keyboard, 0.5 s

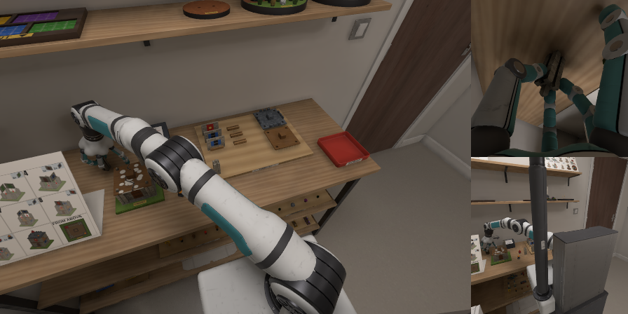R -533 657 545, -31 95 5, -17 0 -98, 24, tips 0 -19 147, 89 -29 145, 12 17 147, -12 17 146, -90 -29 145. Base. Head -18 49. Camera 716, 0 76 65, 100 0 0

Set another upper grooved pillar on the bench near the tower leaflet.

> a1 r1 z15 thumb 0 -12 0 index 13 -4 -7 middle 6 7 0 ring -5 7 0 little -11 -4 -6
